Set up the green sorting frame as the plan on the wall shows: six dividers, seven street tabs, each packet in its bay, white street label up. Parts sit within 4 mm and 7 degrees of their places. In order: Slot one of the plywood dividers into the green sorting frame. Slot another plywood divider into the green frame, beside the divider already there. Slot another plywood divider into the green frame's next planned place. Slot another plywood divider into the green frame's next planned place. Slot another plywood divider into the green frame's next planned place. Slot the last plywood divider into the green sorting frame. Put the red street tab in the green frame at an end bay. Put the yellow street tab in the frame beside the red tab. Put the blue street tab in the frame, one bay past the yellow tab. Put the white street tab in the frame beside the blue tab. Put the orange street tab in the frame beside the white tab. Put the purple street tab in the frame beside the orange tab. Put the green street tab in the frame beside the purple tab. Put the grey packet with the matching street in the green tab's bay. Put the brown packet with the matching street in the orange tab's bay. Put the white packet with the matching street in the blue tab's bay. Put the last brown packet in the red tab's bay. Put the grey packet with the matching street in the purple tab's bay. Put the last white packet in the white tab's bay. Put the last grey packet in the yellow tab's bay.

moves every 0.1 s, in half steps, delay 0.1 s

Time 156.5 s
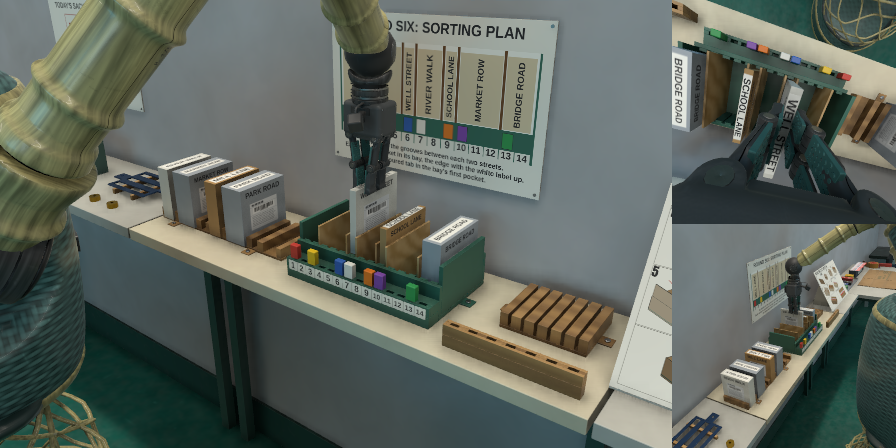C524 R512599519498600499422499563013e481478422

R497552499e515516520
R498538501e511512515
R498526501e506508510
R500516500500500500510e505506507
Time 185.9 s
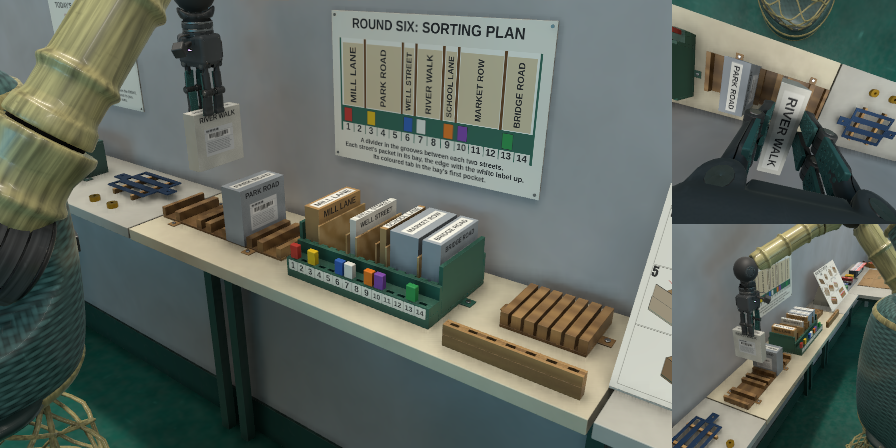C524 R430573582500600500422500563035e456475474

R590498430
R589498433
R589500433e546504427
R589500433e547510426
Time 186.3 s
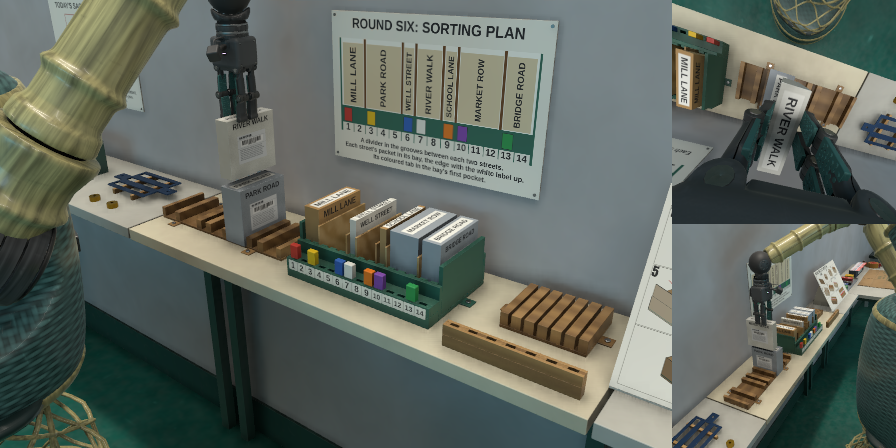C524 R452573565500600500422500563035e470475453

R591500432e543510426
R589498433e538510426
R586498432e536512425
R588498431e532516426
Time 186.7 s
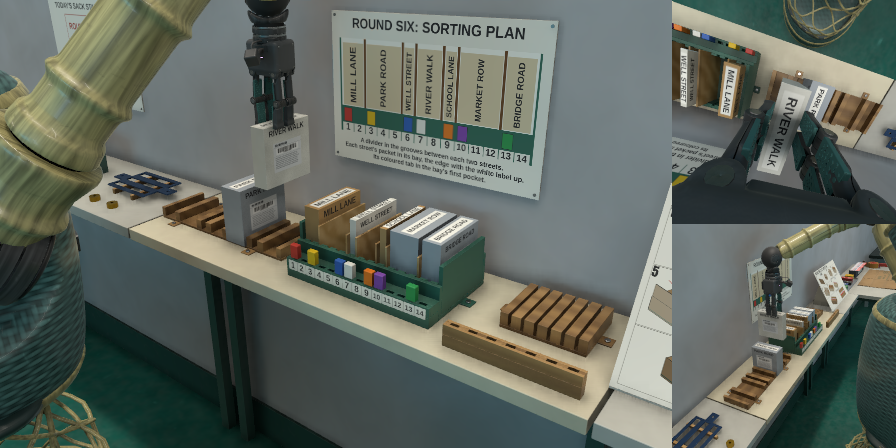C524 R471573550500600500422500563035e479478436

R591498432e530518427
R591498432e528520428
R589498433e526520431
R588500431e524522432
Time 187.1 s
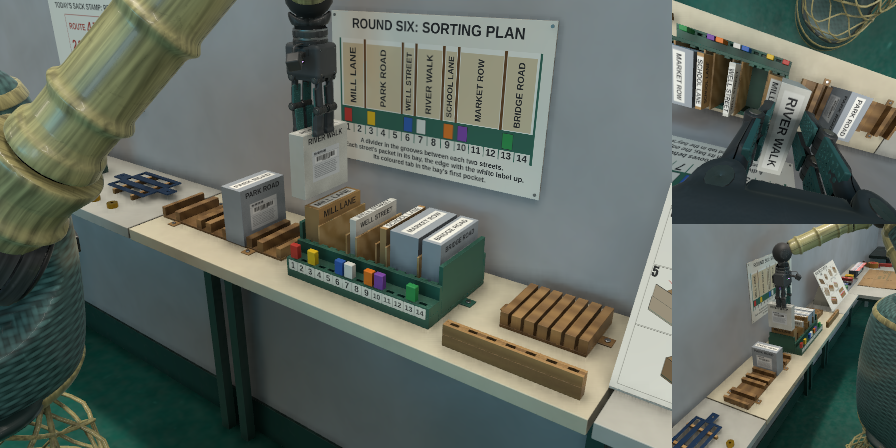C524 R491573535499600500422500563035e486482419

R588498431e523522434
R587498434e520524438
R583500440e516524446
R569504448e513522458
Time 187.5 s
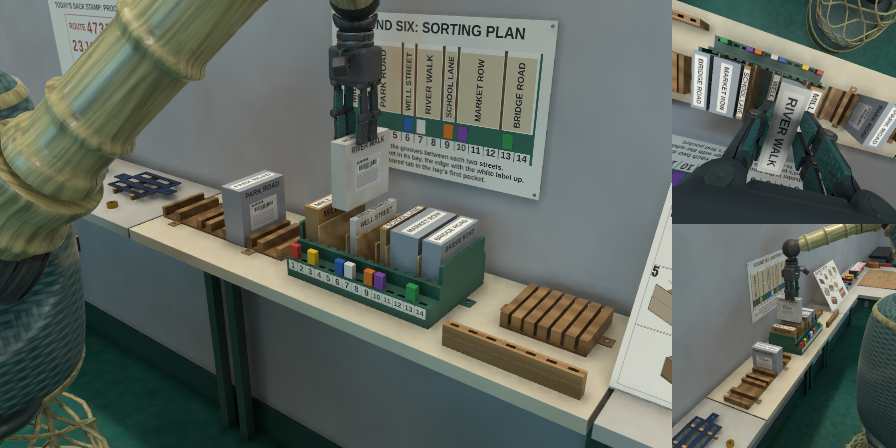C524 R510573520499600500422499563035e490488405

R551508461e511516469
R528520480e510514487
R508532494
R500534500
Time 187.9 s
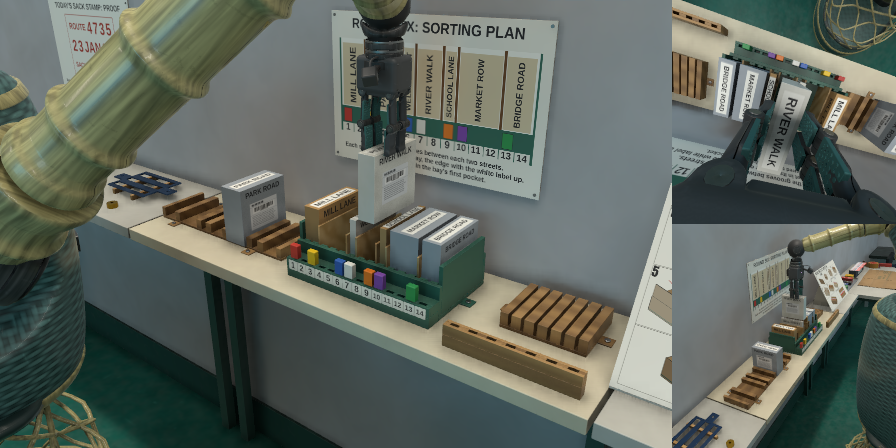C524 R518578514499600500422500563035e493491401

R498526501
R498514501
hold
hold
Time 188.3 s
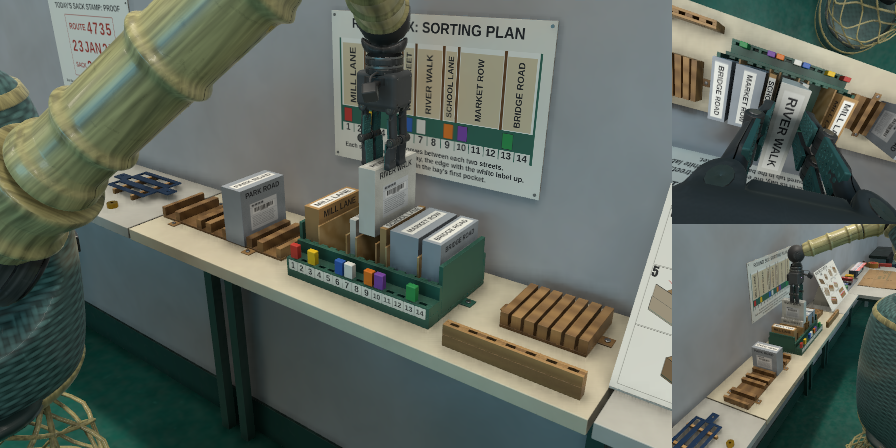C524 R518582514500600500422500563035e493492401

R498498501
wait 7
R500500500
R501504497
R503506497
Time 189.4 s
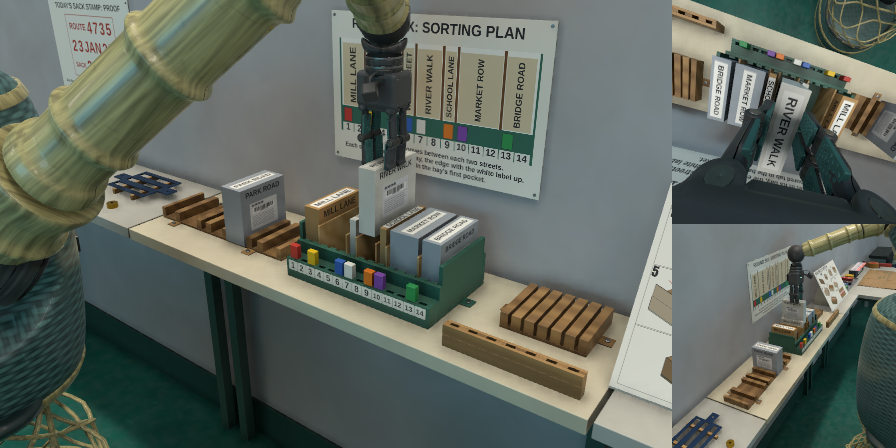C524 R518582514500600500422500563035e493492401

R501508497
R500510500
R498510501
R498508501
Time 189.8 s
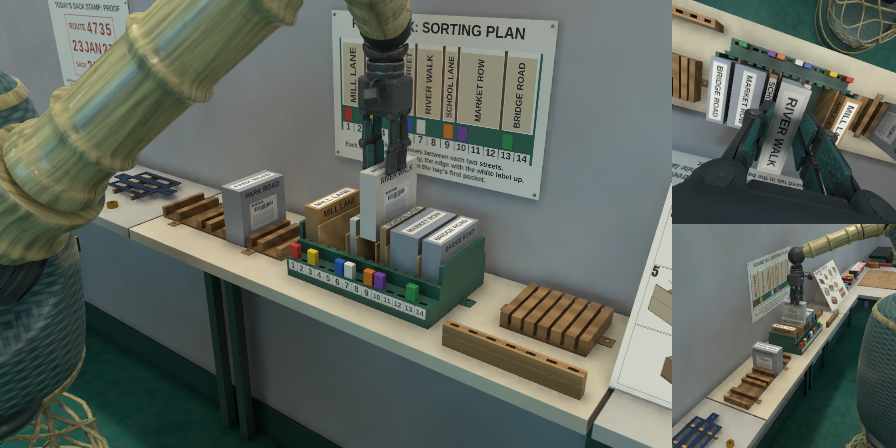C524 R518584514500600500422500563035e494492401

hold
hold
hold
R500510500e507508501
R500526500e510512504
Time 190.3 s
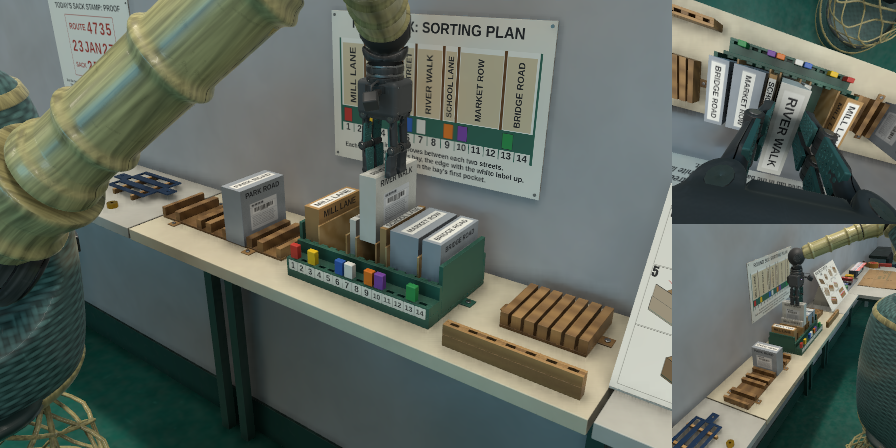C524 R518585514500600500422500563035e495493402

R500552500e514516512
R498568501e517520515
R497568499e517522515
R499556498e515520511
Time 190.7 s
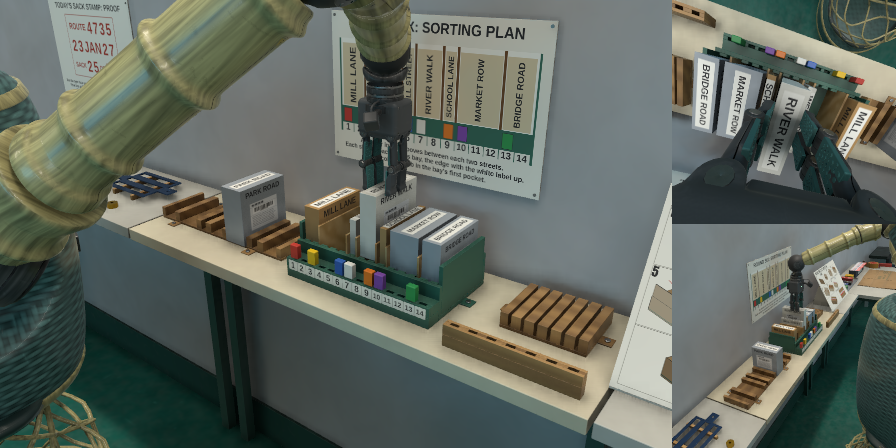C524 R518598514500600499422500563035e498497404

R500536500e510514509
R498524501500500500510e508508508
R498510501500500500507e504504505
Re501500502
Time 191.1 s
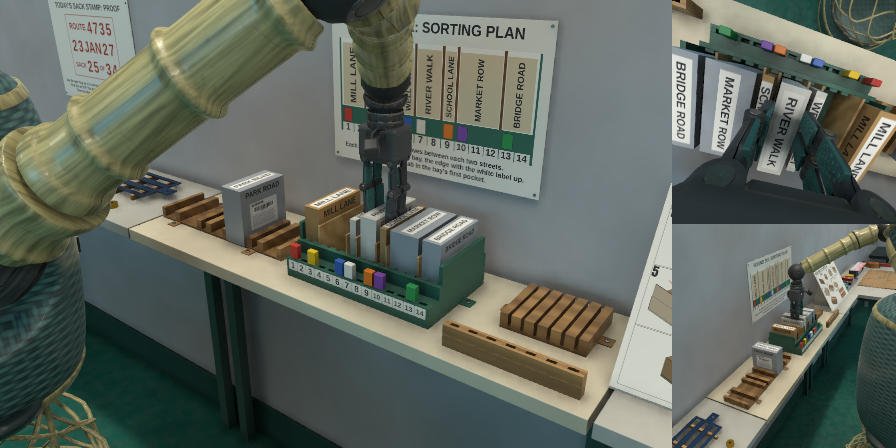C524 R518605514500600499422500563043e500499406

hold
hold
R498492501
R496484502
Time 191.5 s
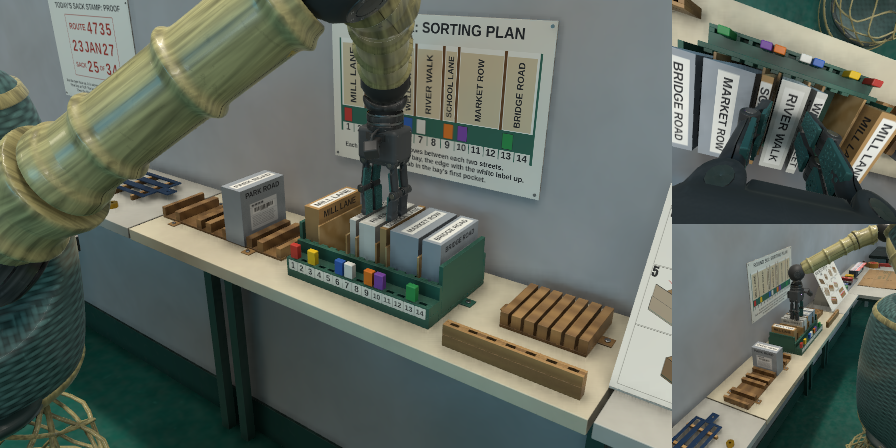C524 R518605514500600500422500563042e500499406

R487482510
R472486522
R449494539e491486536
R430498551500500500522e490484550
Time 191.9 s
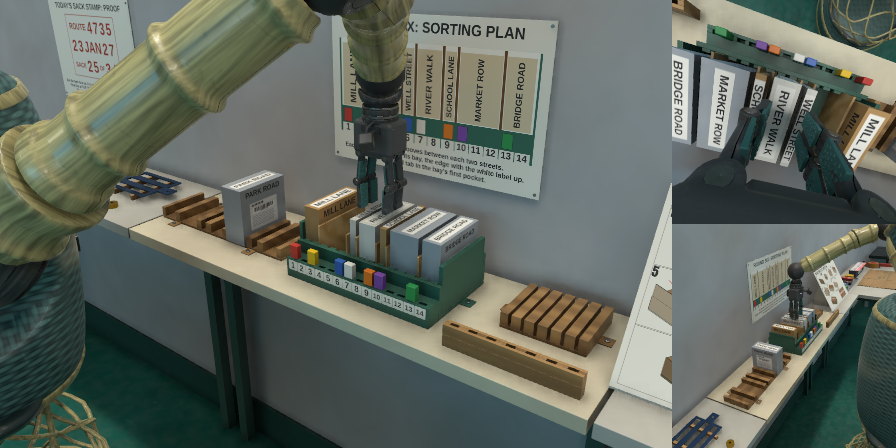C524 R514602517500600500422500563042e498496410

R419498560e487480562
R414498564500500500500e483478568
R410500565e480480573
R414500564e480482571
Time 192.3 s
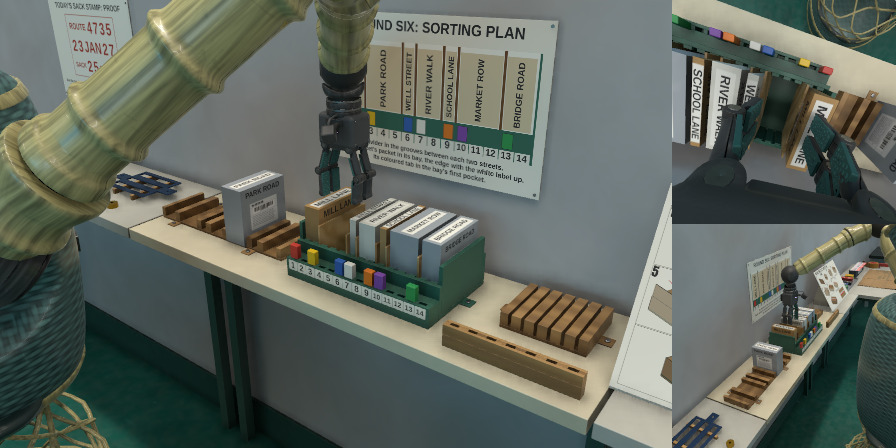C524 R496602530500600499422501563064e494491424

R412500565e476484573
R412500565e474486573
R412500565e472486574
R412498565e470488575
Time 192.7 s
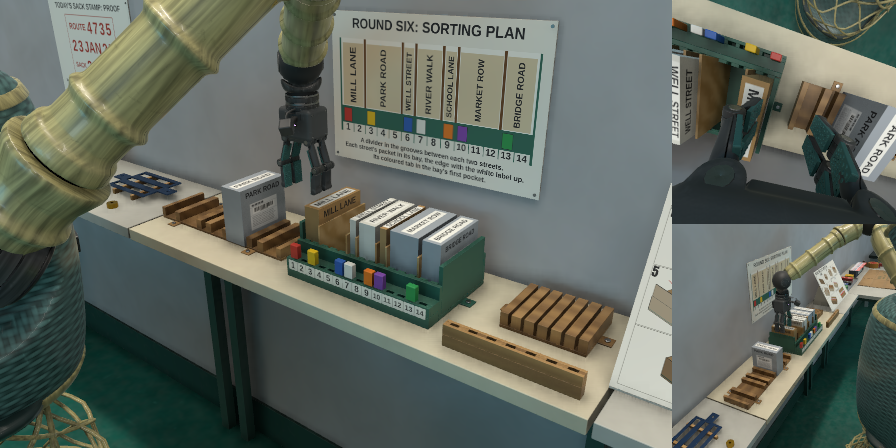C524 R479602542500600499422501563064e489488437

R412500565e466490575
R414500564e465492573
R423500556e469496565
R436502548
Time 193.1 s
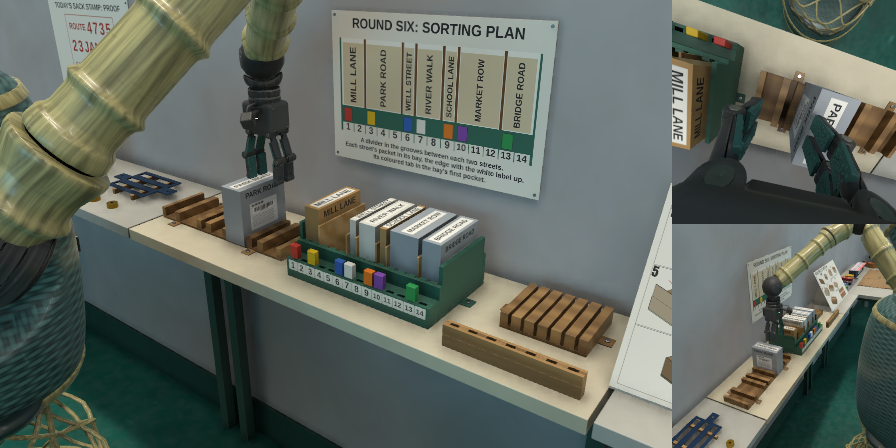C524 R460602556500600499422501563064e482486454

R457508533
R476510516
R492508506
hold
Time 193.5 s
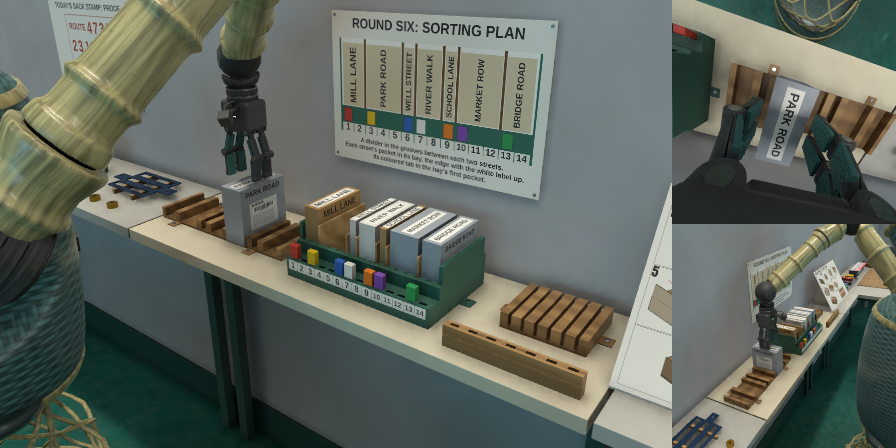C524 R450604564500600499422501563064e476486464

hold
hold
hold
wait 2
R497508499
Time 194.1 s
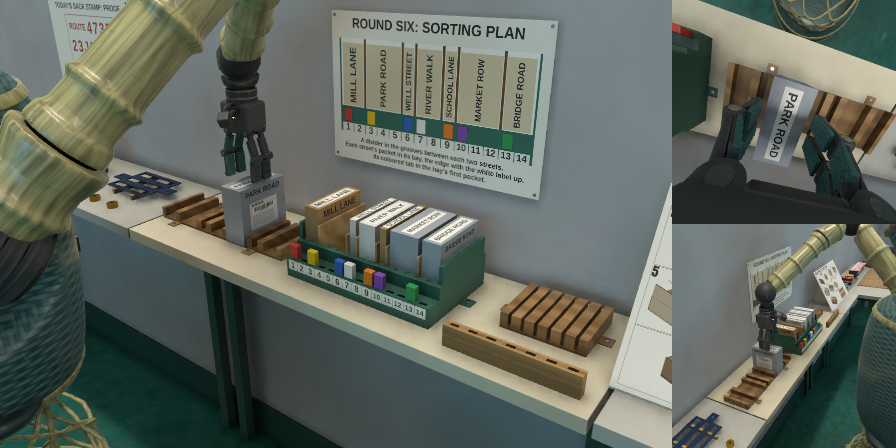C524 R450604564500600499422500563064e477486464

R497516499
R497520499
R498518501
R498510501
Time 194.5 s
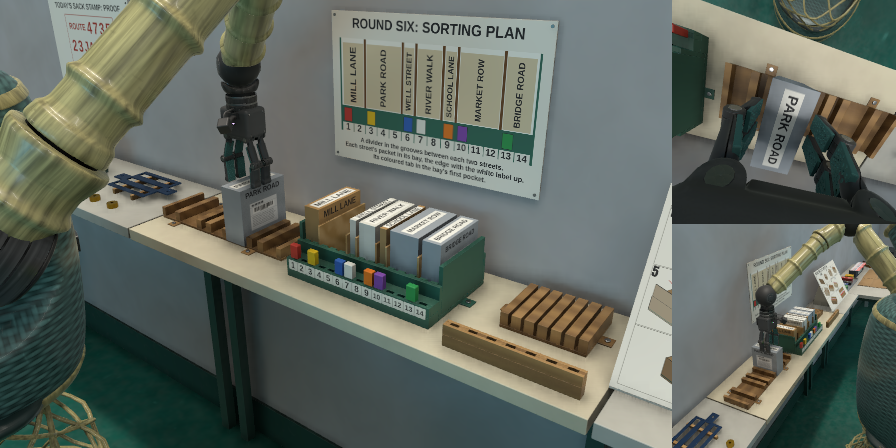C524 R449608564500600499422500563064e477487466

hold
hold
R500500500500500500490
hold
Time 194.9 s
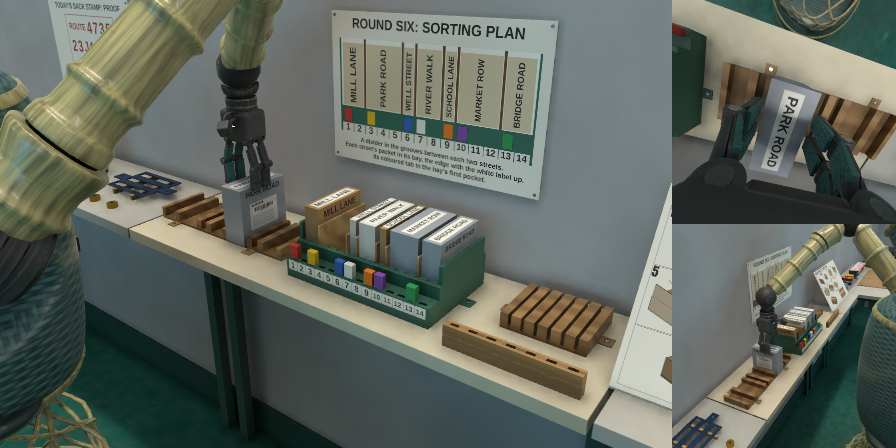C524 R449608564500600499422500563064e477487466

hold
hold
R500494500e506504493
R500482500500500500497
R500460500500500500497
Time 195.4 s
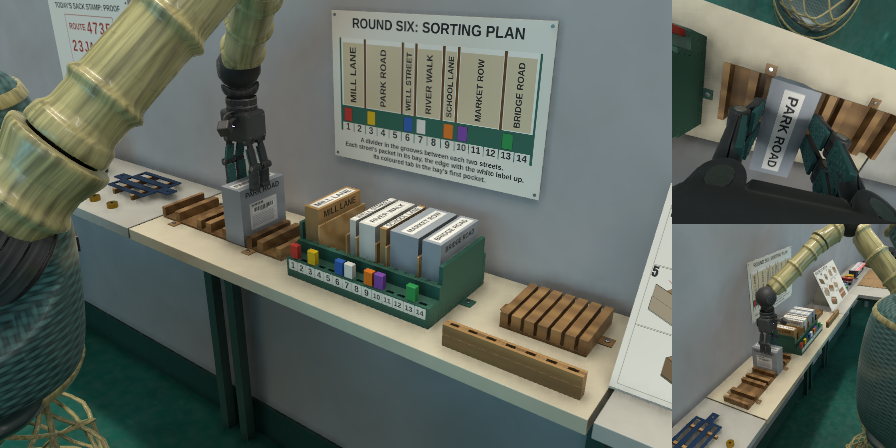C524 R449608564500600499422500563057e477487466

R500434500502500499497
R506410498502500499497e496474458
R512398493500500500497e501476450
R529400481500500500497e502476443
